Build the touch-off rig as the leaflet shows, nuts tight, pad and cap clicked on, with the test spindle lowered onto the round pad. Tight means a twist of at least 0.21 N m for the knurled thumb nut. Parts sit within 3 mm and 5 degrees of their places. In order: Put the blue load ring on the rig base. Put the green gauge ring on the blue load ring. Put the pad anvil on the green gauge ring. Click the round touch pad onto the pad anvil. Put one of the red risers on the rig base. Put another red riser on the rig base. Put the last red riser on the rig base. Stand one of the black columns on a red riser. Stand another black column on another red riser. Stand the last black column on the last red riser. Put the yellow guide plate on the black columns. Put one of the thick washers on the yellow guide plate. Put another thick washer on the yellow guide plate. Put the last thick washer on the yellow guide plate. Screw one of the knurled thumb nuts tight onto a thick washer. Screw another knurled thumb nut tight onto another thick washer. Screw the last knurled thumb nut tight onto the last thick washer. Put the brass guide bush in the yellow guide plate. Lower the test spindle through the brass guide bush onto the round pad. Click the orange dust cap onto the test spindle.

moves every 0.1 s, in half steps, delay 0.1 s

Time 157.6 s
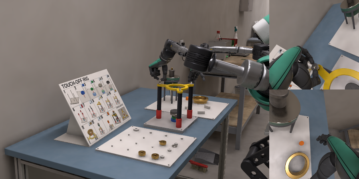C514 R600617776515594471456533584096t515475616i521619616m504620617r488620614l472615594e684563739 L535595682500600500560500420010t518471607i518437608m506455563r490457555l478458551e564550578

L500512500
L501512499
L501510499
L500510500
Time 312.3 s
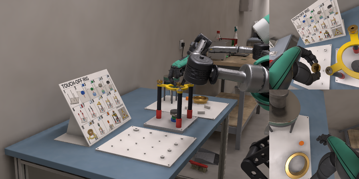C514 R600617776515595471456533584096t515475616i521619616m504620617r488620614l472615594e684563739 L555587643500600499599500513023t515472624i524433625m506434625r490458556l478459551e562558562

L509518522501488499500e506472524
L501518504503494500500e503490503
Le500500500
hold
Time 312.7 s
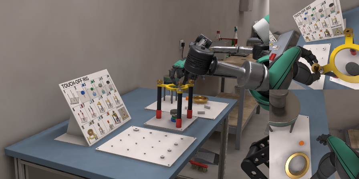C514 R600617776515594471456533584096t515475616i521619616m504620617r488620614l472615594e684563739 L557589647500600499598500521023t515472624i524433625m506434625r490458556l478459551e563551570

hold
hold
L503504500499500499500
L504508499496500498500e501492504
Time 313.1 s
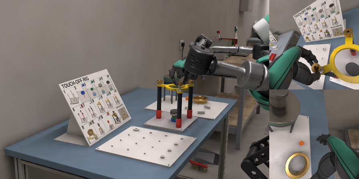C514 R600617776515594471456533584096t515475616i521619616m504620617r488620614l472615594e684563739 L557589647500600500598500521023t515472624i524433625m506434625r490458556l478459551e563551570

L503510500496500498500e503490506
L503510500e504490502
L501512499e501496499
L500512500e500498497
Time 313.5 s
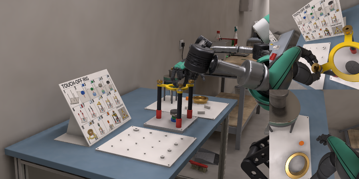C514 R600617776515595471456533584096t515475616i521619616m504620617r488620614l472615594e684563739 L558591647501600497598500521023t515472624i524433625m506434625r490458556l478459551e564549571

L500510500e500500500
Le500500500
hold
L500498500
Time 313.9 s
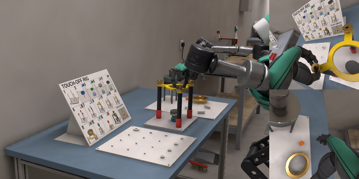C514 R600617776515595471456533584096t515475616i521619616m504620617r488620614l472615594e684563739 L558593647500600498598500521023t515472624i523433625m506434625r490458556l478459551e564549571

R500498500
hold
hold
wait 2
L500500500500532500500e505484470
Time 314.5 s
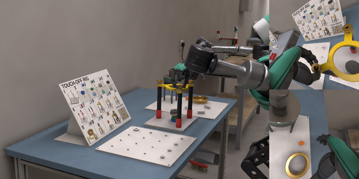C514 R600617776515595471456533584096t515475616i521619616m504620617r488620614l472615594e684563739 L558593647501600497598500521023t515472624i523434625m506434625r490458556l478459551e564549571

L500500500500562500500
L501500499500576500500e505500432
L500500500501578499500
L500500500501578499500
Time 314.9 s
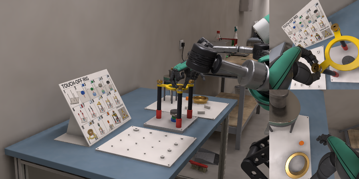C514 R601617776515595471456533584096t515475616i521619616m504620617r488620614l472615594e684563739 L558593647500600497599500486023t515472624i523434625m506434625r490458556l478459551e564548562

L500500500500572500500
L499500499501546501500
hold
hold
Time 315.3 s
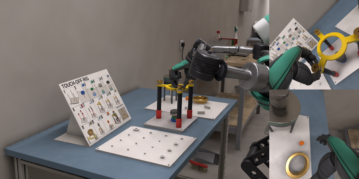C514 R600617776515595471456533584096t515475616i521619616m504620617r488620614l472615594e684563739 L558593647498600497582500442023t516472625i523434625m506435625r490458556l478459551e565552550

hold
L499498501501500499500t501493499i500503500m500503499
L494498503503500497500t500499500i500499500m500501500
L476500506504498499500t500501500m500499500
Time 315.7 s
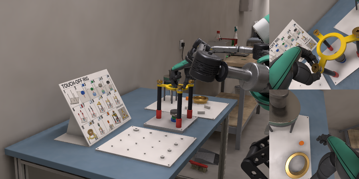C514 R601617776515595471456533584096t515475616i521619616m504620617r488620614l472615594e684563739 L558593647498600498581500442024t516473625i524434625m506435625r490458556l478459551e565553549

L459500509503496500500t500501500i500498500m500498500
R499500501 L457502507500494500500t499497499i500497500m500496500
L462504506500494500500t499492499i500496500m500496500
L470504512500494500500t501492498i500492500m500492500r500500503l500501502
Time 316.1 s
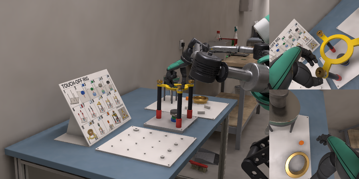C514 R601616776515595471456532584096t515475616i521619616m504620617r488620614l472615594e684563739 L552592648500600499583500444043t513490626i524431625m506432625r490458556l478459551e565554549

L480502519t504490498i500494500r500501504l500502505
L494500525501494501500t507490498r500502508
L503498527501494501500t508492499m500498500
L515500525500494500500t510495500l501500502
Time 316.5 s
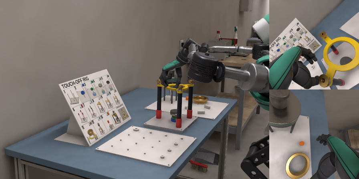C514 R600617776515595471456533584096t515475616i521619616m504620617r488620614l472615594e684563739 L548593650500600500584500446041t509481623i524425625m506425625r490459561l478461556e564554552

L522500520499494501500t510500501r500500502
L525500509499494501500t508505501l501500502
L524502499500494500500t505508502l500500502
L520502489500494500500t501510502r500500501
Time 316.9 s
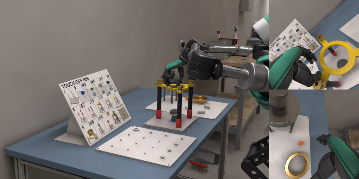C514 R601617776515594471456533584096t515475616i521619616m504620617r488620614l472615594e684563739 L551593654499600499586500449033t520473622i524425625m506425625r490460565l479461558e563553557

L516500482500494500500t498510502l500500501
L508500476t495510502
L499500473500496500500t493509501
L491500473500494500500t491507500
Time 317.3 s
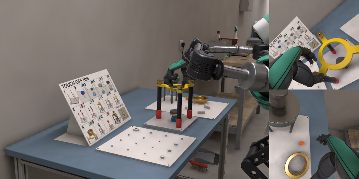C514 R601617776515594471456533584096t515475616i521619616m504620617r488620614l472615594e684563739 L554593652499600500588500452040t524480624i524425625m506425625r490460566l479461559e564553555

L482502475t489503500
L475500482500496500500t488498499
L472500493500494500500t489492499
L474500505499494501500t493489499
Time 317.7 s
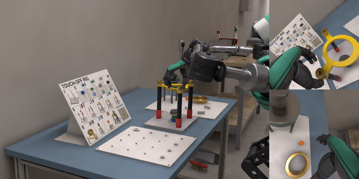C514 R601616776515595471456533584096t515475616i521619616m504620617r488620614l472615594e684563739 L551593647500600500590500456053t514493624i524425625m506425625r490460566l479461559e564554551

L481500515499496501500t498488500
L489500521500496500500t503489500
L498500524500494500500t507491500e496492525
L508500523500494500500t510493500e498488527
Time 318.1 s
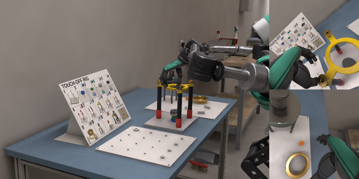C514 R600616776515595471456533584096t515475616i521619616m504620617r488620614l472615594e684563739 L548593650500600500591500459042t504481623i524425625m506425625r490460566l479461559e564554554

L516500520500494500500t512497501
L522500515t513503502
L525502506500494500500t511509502
L524502494t508513502
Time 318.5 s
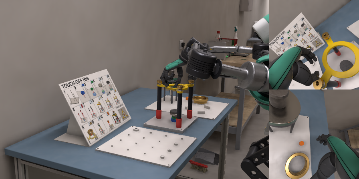C514 R600617776515594471456533584096t515475616i521619616m504620617r488620614l472615594e684563739 L550593653500600500592500462030t516469623i524425625m506425625r490460566l479461559e563552558

L520502484500494500500t503515502
L513500476500494500500t498515502
L505500473499494501500t494513501
L494500473499496501500
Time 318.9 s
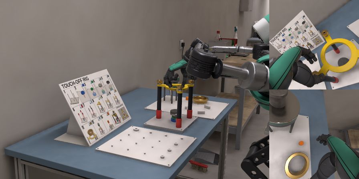C514 R601617776515594471456533584096t515475616i521619616m504620617r488620614l472615594e684563739 L554593651500600500594500466044t525484625i524425625m506425625r490460566l479461559e564552558

L485500475500496500500t492503500
L479500484500496500500t491497500
L476500492500494500500t491492500
L476500504t494489500
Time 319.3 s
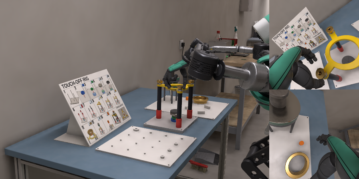C514 R601616776515595471456533584096t515475616i521619616m504620617r488620614l472615594e684563739 L552593647500600500595500468054t518494625i524425625m506425625r490460566l479461559e564552554

L477498511500494500500t497486500
L484498518501494501500t502485500
L492498524501494501500t507486500
L503500527t511489500
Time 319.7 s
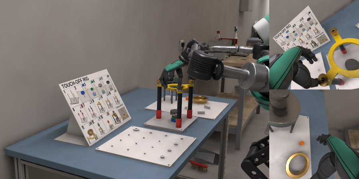C514 R600616776515595471456533584096t515475616i521619616m504620617r488620614l472615594e684563739 L548593647500600499596500472047t505486624i524425625m506425625r490460566l479461559e564553556

L513500526500494500500t513494500e498486527
L521500519t513501500e499488523
L525502509500494500500t510507501
L524502496500494500500t506511502
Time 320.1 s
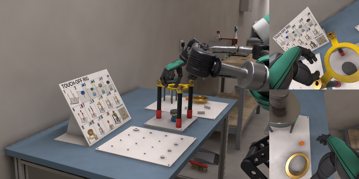C514 R600617776515594471456533584096t515475616i521619616m504620617r488620614l472615594e684563739 L549593652500600500597500475030t517469622i524425625m506425625r490460566l479461559e563551561

L520500489t501512502
L512500489499498501500t498513502
L506500492499498501500t494512501
Lt492510501
